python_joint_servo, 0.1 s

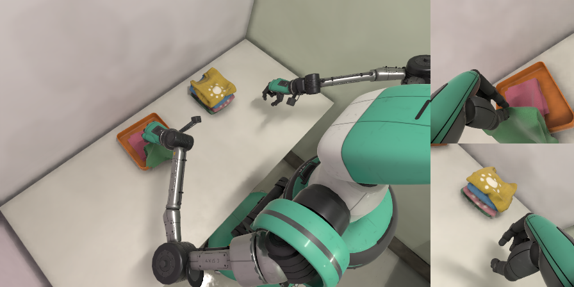R joints 63 95 -83 136 37 -44 59, 395 -301 135, 5 0 -100, 100 8 5, 13, tips 15 27 125, 15 67 125, 6 43 74, -10 40 66, -21 39 60. L joints 46 42 -50 107 20 -72 56, 571 169 143, 17 1 -99, -98 -9 -17, 0, tips 12 -39 124, 16 -53 126, 7 -45 63, -10 -43 56, -22 -42 51. Torso joints 278. Base. Camera 158 403 992, 26 -39 -88, -72 -69 10
right.servo_j([1.099, 1.665, -1.447, 2.372, 0.653, -0.764, 1.034])
right.gripper.move(0.013)
right.move_thumb(0.015, 0.027, 0.125)
right.move_index(0.015, 0.067, 0.125)
right.move_middle(0.006, 0.043, 0.074)
right.move_ring(-0.010, 0.040, 0.066)
right.move_little(-0.021, 0.039, 0.060)
left.servo_j([0.797, 0.737, -0.878, 1.860, 0.341, -1.264, 0.979])
left.gripper.move(0.000)
left.move_thumb(0.012, -0.039, 0.124)
left.move_index(0.016, -0.053, 0.126)
left.move_middle(0.007, -0.045, 0.063)
left.move_ring(-0.010, -0.043, 0.056)
left.move_little(-0.022, -0.042, 0.051)
torso.move(0.278)
base.move(0.000, 0.000, 0.000)

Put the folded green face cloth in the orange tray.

right.gripper.move(0.014)
right.move_thumb(0.015, 0.026, 0.124)
right.move_middle(0.006, 0.043, 0.073)
right.move_little(-0.021, 0.039, 0.059)
left.servo_j([0.808, 0.706, -0.884, 1.799, 0.322, -1.229, 0.967])
left.move_thumb(0.019, -0.071, 0.109)
left.move_index(0.024, -0.019, 0.108)
left.move_little(-0.021, -0.042, 0.051)
